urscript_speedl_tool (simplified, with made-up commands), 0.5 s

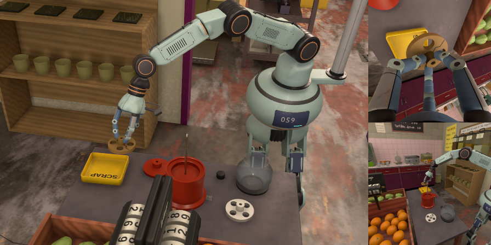R -179 841 1145, -27 89 -36, -55 -45 -71, 22, tips 0 -16 147, 19 8 152, -19 8 152. Camera 1786, 2 56 83, 100 -3 0

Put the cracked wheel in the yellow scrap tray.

speedl(in_tool([-0.111, -0.044, 0.169, 0.00, -0.22, 0.42]), a=5)
rq_move(242)
set_thumb([0.000, 0.000, 0.000])
set_index([0.000, 0.000, 0.000])
set_middle([0.000, 0.000, 0.000])
